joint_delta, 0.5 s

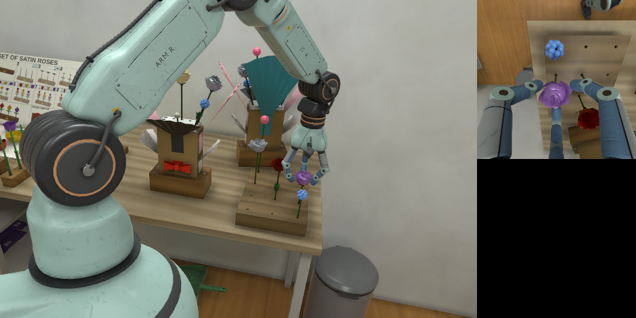R joints 69 42 90 10 46 -106, 183 -524 92, 0 0 -100, 86 51 0, 50, tips 0 -33 146, 29 17 147, -29 16 147. Torso joints 273. Base. Camera -524 -73 570, 83 -31 -47, -31 -95 7

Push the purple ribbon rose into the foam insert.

R495419515493565518497t500501499i499499500m501500499
